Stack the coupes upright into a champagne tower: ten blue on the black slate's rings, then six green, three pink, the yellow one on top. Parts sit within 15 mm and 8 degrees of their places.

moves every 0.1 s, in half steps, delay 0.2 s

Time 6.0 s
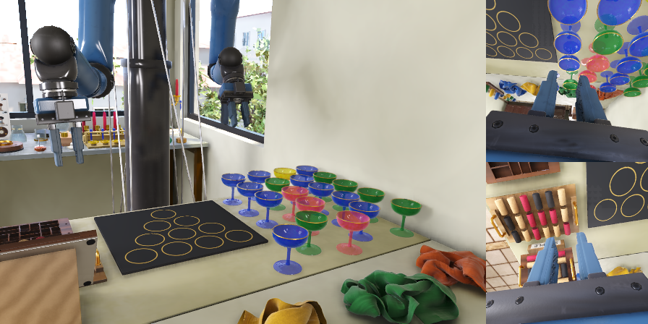C514 R415553438512599490584495554028e399515521 L501544539518584449594500534029e478506647

R500500500
hold
hold
hold
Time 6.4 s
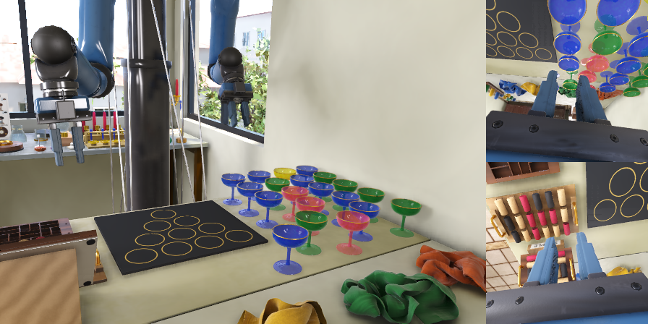C514 R415553439512599490584495554028e399515522 L502544539518584449594500534029e478506647

hold
R500500500
R500510500e500512500 L500510500e500512500
R500526500e500528500 L500528500e500528500
R500542500e499540502 L500542500e500538500
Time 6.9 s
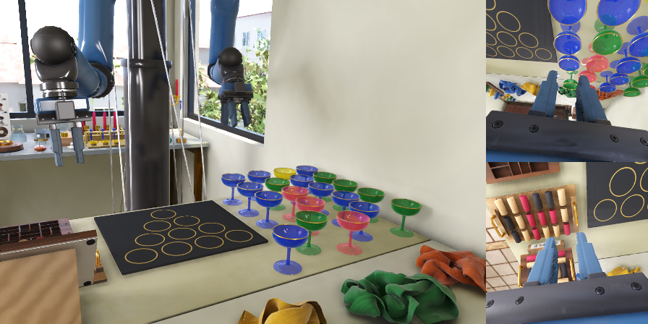C514 R415553438512599490584495554028e399515521 L502544539518584449594500534029e478506647

R500550500e500542503 L500550500e499540502
R500548500e500542503 L500548500e500540500
R500544500e500540500 L500542500e500540500
R500538500e500540500 L500538500e500540500
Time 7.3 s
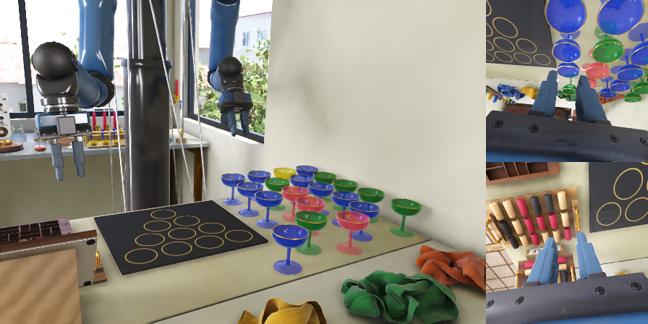C514 R415562438512599490584495554028e399522522 L502553539518584449594500534029e478513648

R500528500e500540497 L500528500e500540500
Re500526497 L500512500e501528498
R500500500
hold
